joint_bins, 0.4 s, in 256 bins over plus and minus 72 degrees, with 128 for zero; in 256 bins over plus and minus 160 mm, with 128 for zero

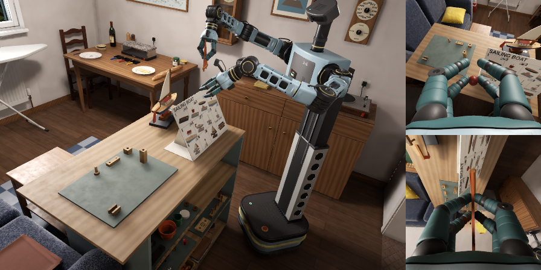R joints 107 30 -80 63 -76 91 72, 602 -137 485, 22 35 -91, -82 57 2, 0, tips 19 -8 131, 19 7 131, -19 7 130, -19 -7 131. L joints 88 42 -72 81 -100 57 -81, 683 150 430, 65 -40 -65, -51 -86 2, 12, tips 19 14 131, 19 -14 131, -19 -14 131, -19 14 131. Torso joints 899. Base. Camera 1047 1224 924, -28 -80 -54, -96 27 8

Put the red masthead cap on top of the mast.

128 128 128 128 128 128 128 0 128 128 128 128 128 128 128 128 128 128 128 128 128 128 128 128 128 128 128 27 128 128 128 128 128 128 128 128 128 128 128 128 128 118 118 128
